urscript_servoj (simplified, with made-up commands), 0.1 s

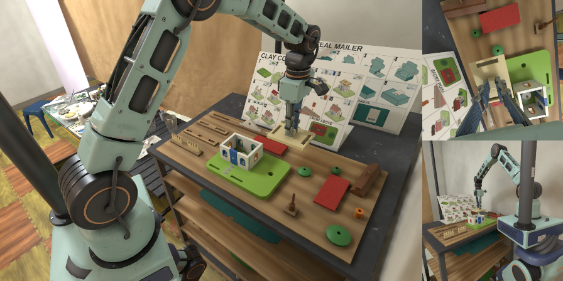R joints -12 37 -1 84 1 58 79, 586 110 138, 2 1 -100, -93 -36 -2, 17. Torso joints 309. Base. Camera 113 -353 598, 30 74 -61, 89 -45 -11
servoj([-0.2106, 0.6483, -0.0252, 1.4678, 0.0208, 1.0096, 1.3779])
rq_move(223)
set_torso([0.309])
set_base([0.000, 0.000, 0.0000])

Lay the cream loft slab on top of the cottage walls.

servoj([-0.2676, 0.5468, -0.0241, 1.6052, 0.0192, 0.9823, 1.4353])
rq_move(255)
